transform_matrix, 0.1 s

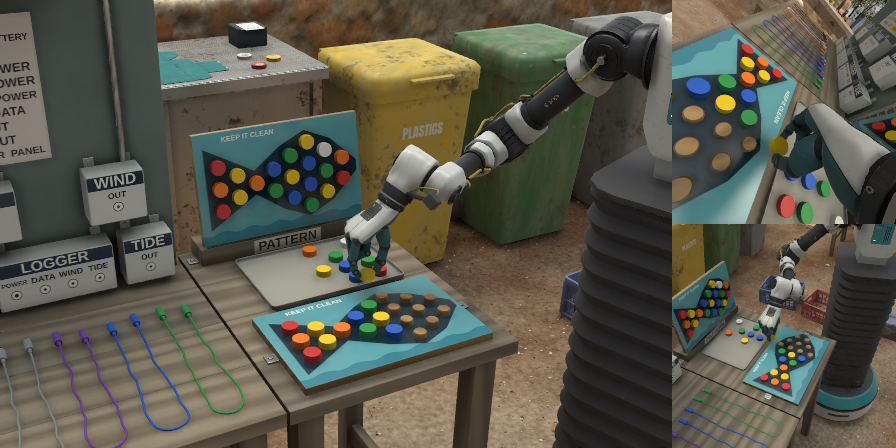R 412 -444 62, 0 -1 -100, 94 -35 0, 13, tips 15 26 124, 16 66 125, 7 44 65, -10 41 58, -22 41 53. Base. Camera 1484 490 850, -65 -62 -44, -69 72 1
matrix: 0.352 0.936 0.003 0.412 0.936 -0.352 -0.006 -0.444 -0.005 0.005 -1.000 0.062; gripper: 0.013; thumb: 0.015 0.026 0.124; index: 0.016 0.066 0.125; middle: 0.007 0.044 0.065; ring: -0.010 0.041 0.058; little: -0.022 0.041 0.053
base: 0.000 0.000 0.000

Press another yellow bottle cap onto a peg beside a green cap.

matrix: 0.335 0.942 0.003 0.416 0.942 -0.335 -0.005 -0.408 -0.004 0.005 -1.000 0.052; gripper: 0.000; thumb: 0.017 0.045 0.119; index: 0.019 0.047 0.119; middle: 0.007 0.044 0.063; little: -0.022 0.041 0.052
